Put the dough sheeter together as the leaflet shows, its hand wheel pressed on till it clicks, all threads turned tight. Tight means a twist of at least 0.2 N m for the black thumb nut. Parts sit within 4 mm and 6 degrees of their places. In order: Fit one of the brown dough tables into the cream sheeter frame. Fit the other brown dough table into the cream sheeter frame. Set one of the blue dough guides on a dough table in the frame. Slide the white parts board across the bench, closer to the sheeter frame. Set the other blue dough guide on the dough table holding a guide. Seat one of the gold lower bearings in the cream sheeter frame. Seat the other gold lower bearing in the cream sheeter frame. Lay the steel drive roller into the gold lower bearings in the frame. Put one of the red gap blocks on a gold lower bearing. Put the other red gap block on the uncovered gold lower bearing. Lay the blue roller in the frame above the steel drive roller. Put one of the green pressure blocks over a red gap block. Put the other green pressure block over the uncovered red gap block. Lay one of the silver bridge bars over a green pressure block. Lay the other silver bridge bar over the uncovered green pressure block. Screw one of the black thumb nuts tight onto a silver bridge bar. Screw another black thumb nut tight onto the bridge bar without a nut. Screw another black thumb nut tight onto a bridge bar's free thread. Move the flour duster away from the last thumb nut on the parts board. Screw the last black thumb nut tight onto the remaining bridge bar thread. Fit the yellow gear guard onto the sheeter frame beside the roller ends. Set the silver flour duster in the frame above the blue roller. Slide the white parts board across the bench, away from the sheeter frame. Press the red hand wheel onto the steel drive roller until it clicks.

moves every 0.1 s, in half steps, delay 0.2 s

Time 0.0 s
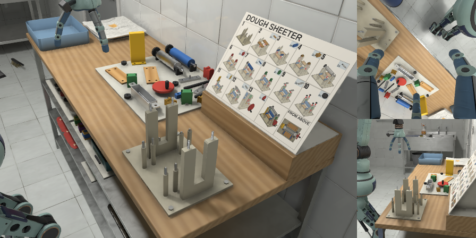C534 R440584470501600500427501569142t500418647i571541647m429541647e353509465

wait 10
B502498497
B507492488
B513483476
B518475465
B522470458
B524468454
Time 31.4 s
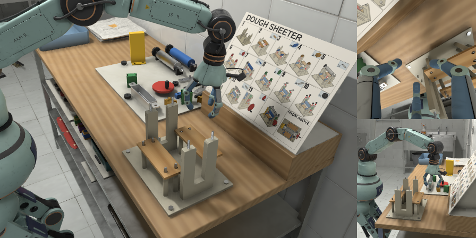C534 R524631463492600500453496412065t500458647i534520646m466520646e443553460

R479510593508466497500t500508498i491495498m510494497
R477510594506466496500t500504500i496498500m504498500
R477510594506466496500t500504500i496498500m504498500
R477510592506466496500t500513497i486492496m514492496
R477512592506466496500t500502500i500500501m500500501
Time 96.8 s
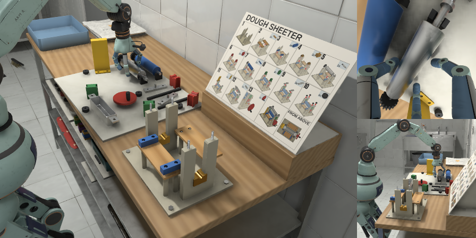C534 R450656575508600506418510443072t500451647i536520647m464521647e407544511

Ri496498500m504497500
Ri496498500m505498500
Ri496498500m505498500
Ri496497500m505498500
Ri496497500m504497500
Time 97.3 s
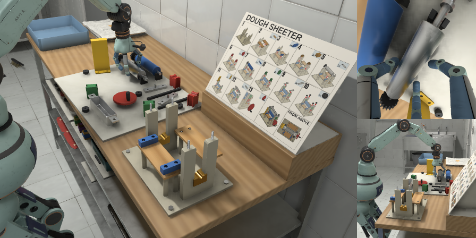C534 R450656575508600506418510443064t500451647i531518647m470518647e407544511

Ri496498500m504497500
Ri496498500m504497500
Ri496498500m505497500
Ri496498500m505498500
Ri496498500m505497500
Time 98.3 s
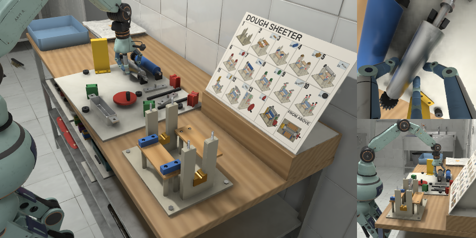C534 R450656575508600506418510443045t500451647i519511647m483510647e407544511

Ri495498500m505497500
Ri495497500m506496499
Ri495497500m506496499
Ri495496500m506495499
Ri494496499m506495499
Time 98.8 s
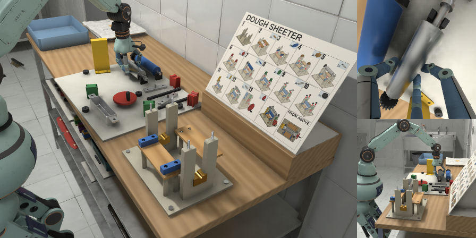C534 R450656575508600506418510443037t500451647i513509648m489508648e407544511

Ri494495499m507495499
Ri493495498m506495498
Ri494495499
Rt500513498i485490489m516488488
Rt500526494i473483476m529481475
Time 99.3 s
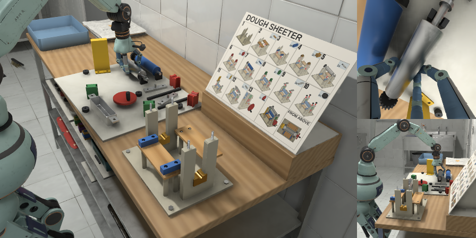C534 R450656575508600506418509443031t500450647i509507648m493506649e407544511

Rt500536489i465478463m537477461
Ri466479465m535478463
Rt500535489i466479465m536477463
hold
hold
R500476500
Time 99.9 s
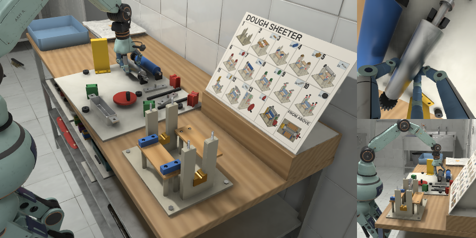C534 R450656575507600505418509443025t500453646i505505646m496505647e407544511

R501454498502504501500
R502436490504514501500
R504426478504528501500
R509432465504546501500
R514448452505560504500
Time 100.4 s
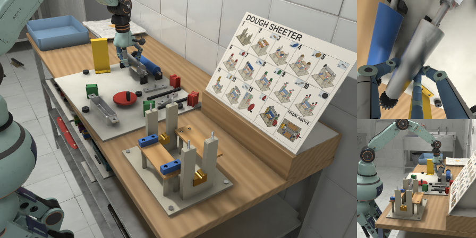C534 R451645573507600506412509453025t500453646i506505646m496505647e405538506

R519462441504570506500
R520468437504574506500
R523472436502578505500
R523472434502578505500
R523474434500576504500
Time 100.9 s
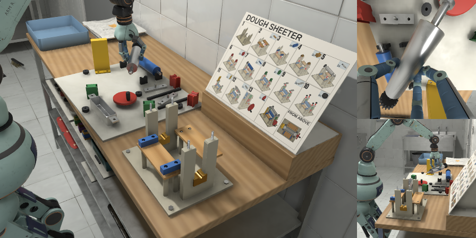C534 R456635558505600506401504517025t500453646i506505646m496505647e404530495

R521476435500576506500
R521476435500578506500
R521476435500576504500
R521476435499576504500
R523476434499578504500
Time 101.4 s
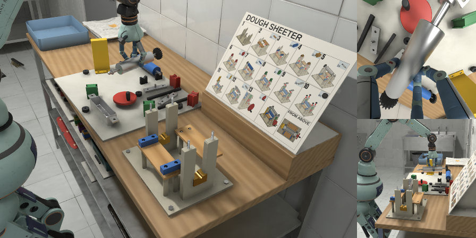C534 R462630540502600505438497578025t500453646i506505646m496505647e404524486

R523476434498578506500
R523478434496576505500
R523478436497576503500
R521476435497578503500
R521476435496576505500
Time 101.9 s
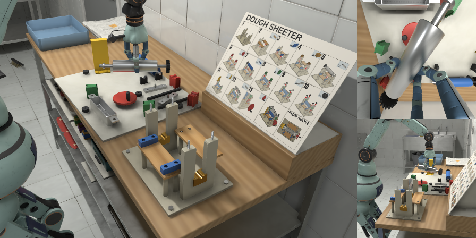C534 R468625522501600504507496600025t500453646i506505646m496505647e404521478

R523476436496576505500
R523478436494576504500
R521478435494576504500
R521476435495576502500
R523476434495578502500
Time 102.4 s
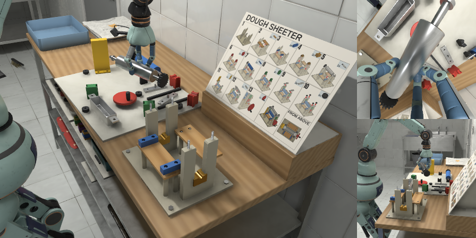C534 R474620504498600502571500570025t500453646i506505646m496505647e404519471

R523476436494578504500
R523476436494578504500
R523476436492578503500
R521478435492576503500
R521478435492576503500
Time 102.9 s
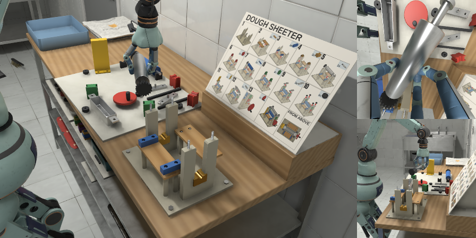C534 R480615486496600500600504503025t500453646i506505646m496505647e405518466

R523476436493576502500
R523476436493578502500
R521478435493576502500
R523478436493576502500
R521478435492578503500
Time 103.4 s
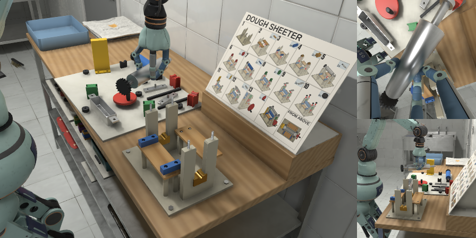C534 R486610468494600499577504436025t500453646i506505646m496505647e408519461

R523478434490578503500
R523478434491576501500
R523480436491576501500
R521480435489576500500
R521484433487576501500
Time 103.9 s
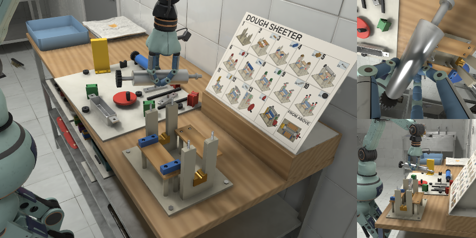C534 R493605448490599497507497400025t500453646i506505646m496505647e414522455

R521488433487576501500
R521492433487576499500
R521496435485574499500
R517504438485570501500
R516514446485564499500
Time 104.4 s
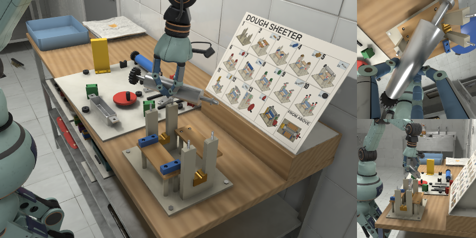C534 R498604431486599493445486417025t500453646i506505646m496505647e422528449

R509528459488550498500
R504540474490534498500
R499544487494518500500
R500540496496506499500
R498522499
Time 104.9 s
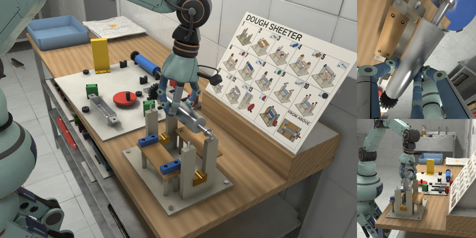C534 R500615421482598489417479448025t500453646i506505646m496505647e428534445

R497504501501500498500
hold
hold
hold
R502514501504502500500
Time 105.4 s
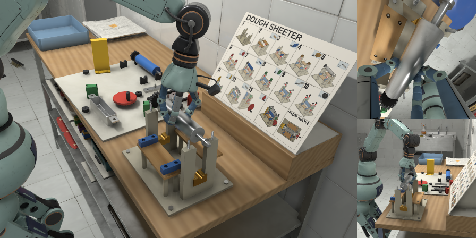C534 R500617421483598488417479449025t500453646i506505646m496505647e429534445

R504534501506502500500
R503548499504502501500
R500552500
R499548502
R499538502
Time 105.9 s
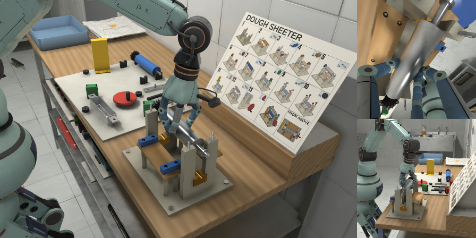C534 R501628421481598491416479449025t500453646i506505646m496505647e432538444

R500518500
R500502500
hold
hold
hold
hold
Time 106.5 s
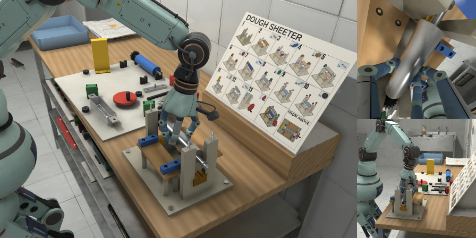C534 R501634421481598491416479449025t500453646i506505646m496505647e434540443

hold
R500492500
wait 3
R499496502
R499500502
R500504500
R500504500
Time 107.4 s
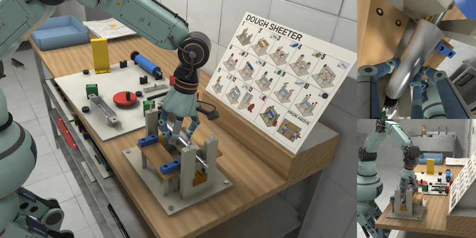C534 R501634421481598491416479449025t500453646i506505646m496505647e434540444

R500502500
hold
hold
hold
R498498499t500518497i480488486m520487485
Rt500499500i499500500m501500500
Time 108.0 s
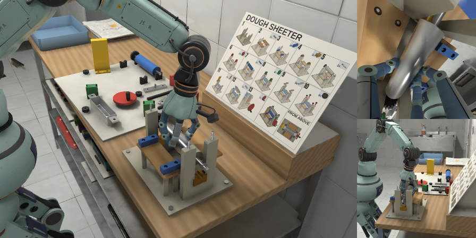C534 R501636421481598491416479449025t500453646i506505646m496505647e434541443

Rt500498500i502501500m498501500
Rt500497499i503502499m497502499
Rt500492500i513507499m487507499
Rt500480500i531518500m467518499
Rt500481501i537520501m461521500
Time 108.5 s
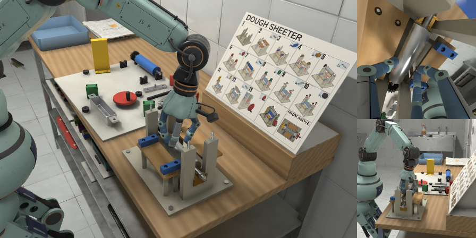C534 R501635421482598491416480449035t500447646i510507646m491507647e434540443

Rt500488500
Rt500499500
Rt500506500m494503499
Rt500508500
Rt500509500m499500500
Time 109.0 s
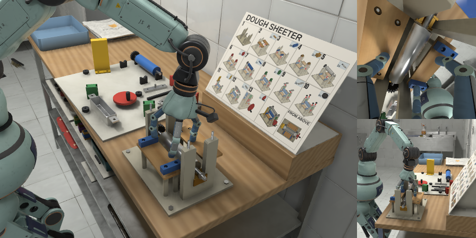C534 R501636421482598491416480449101t500432647i546527647m453528647e434540443

R500498500t500509500
R500496500t500507500
R500492500
R500490500t500502500
R500490500
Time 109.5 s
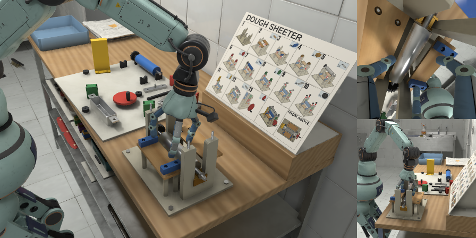C534 R501635421482598491416480449094t500444647i547527647m452528647e434540443

R502488501
R502490501
R500492500
hold
hold
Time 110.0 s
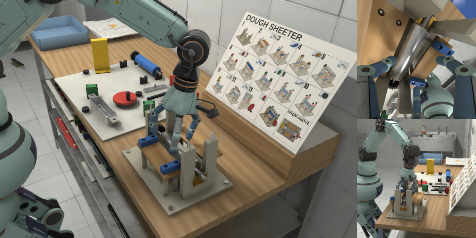C534 R501632421482598491416480449094t500445647i547527647m452528647e433539443

hold
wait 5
R500482500500498500500
R499460502500496500500
R498446506502482501500t500508500i490494499m511494500
R494444510504466500500t500504500i497498500m504497500
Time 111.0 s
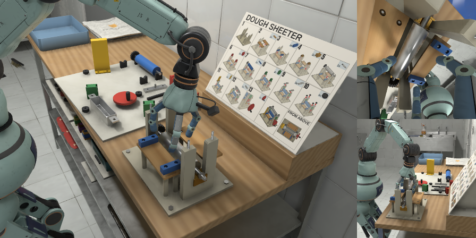C534 R501628421482598491417480448094t500445647i547527647m452528647e432538444

R492450516506454500500t500504500i498499500m503498500
R489460517506446500500t500506499i492496499m507495499
R490468520506438500500t500516497i479488495m521488495
R490474522504434500500t500505500i496498500m503498500
R490478522504432501500t500506500i495497500m505497500
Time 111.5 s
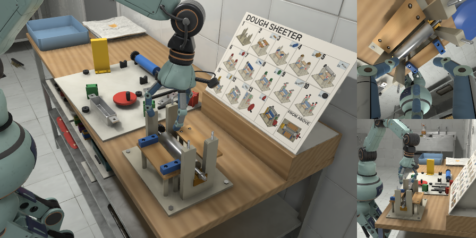C534 R499616425487598489448483416067t500456646i535520646m465520646e425530447

R487478523504428501500t500499501i506503502m494504502
R488480525503428503500t500500501
R488480525501426503500i501500501m499501501
R488484525499428504500t500505500i492495499m508495499
R485486527499428504500t500505500i496498500m504498500
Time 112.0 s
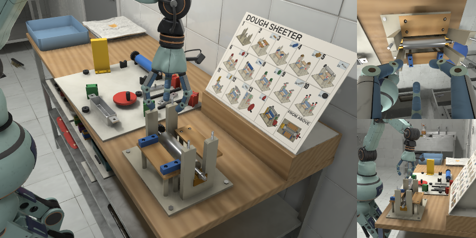C534 R496610432495599484512485402064t500459647i534520647m465520646e416524452

R485490527496426505500t500505500
R484492524493426506500t500509498i490495497m510494497
R484496526491426507500t500504500i498499500m502499500
R482500523489428506500t500508498i490494497m510494497
R482506523489426506500t500502501i501500502m500500502
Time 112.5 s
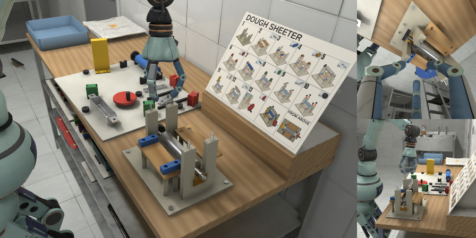C534 R492607438503597478573482434043t500469646i525514645m475515645e408518456

R482508523486426508500t500507499i492495498m508495498
R482510523484428509500t500501501i500500502m500500502
R484514524481430510500t500505499i493496498m507496498
R484516524480428512500t500514495i483490492m517490492
R485516522479430511500t500503501i498499501m502499501
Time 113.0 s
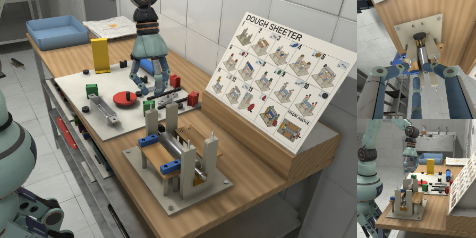C534 R487610445515594469599484498032t500474646i520512645m480512645e400515459

R486516520476430512500t500500502m498501503
R488520521475430514500t500497502i504502503m496502503
R493522519473432513500t500511495i487492493m513492493
R494524515471434514500t500503501i498499501m502499501
R497526514468434516500t500501502i500500503
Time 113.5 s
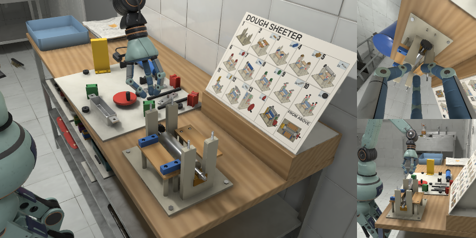C534 R484615451528587461575506566009t500485643i510505642m490505642e395513462

R498528512468434516500t500498503i503502504m497502504
R498528510468438518500t500503501i499500502m501499502
R499528508465438519500t500505500i496498500
R502530507461438517500t500505500i496498500m504498500
R502530507461440519500t500505500i495497500m505497500
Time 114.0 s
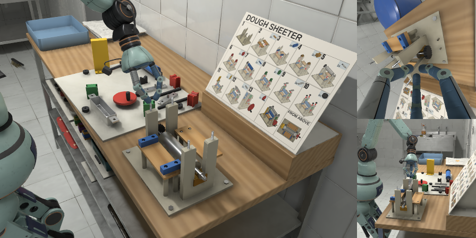C534 R484622453539580455527537589011t500486647i511506647m489506647e397514464

R502530507458442520500t500505500i496497500
R502532505458444520500t500505500i495497500m505497500
R503530503456446520500t500505500m504498500
R503528503458450520500t500506497i492496495m508496495
R503522503466462517500t500505497i493496496m507496496
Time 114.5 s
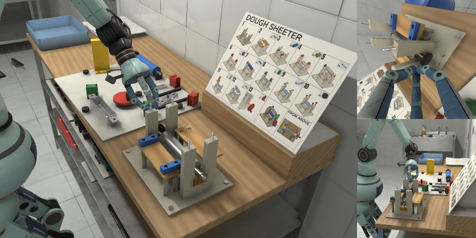C534 R485631455553568449467571562000t500492648i507504648m493504648e403518469

R501514503477476510500t500505497i493496496m507496496
R500508500490488505500t500505498
hold
hold
hold
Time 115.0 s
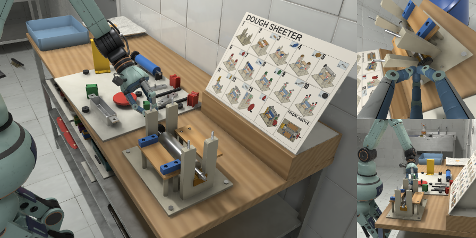C534 R486634455556565448453576545000t500493647i506504647m494504647e406520471

hold
R500514500498500499500
R500530500
R500540500m506496497
R501542498t500504498
R501534498
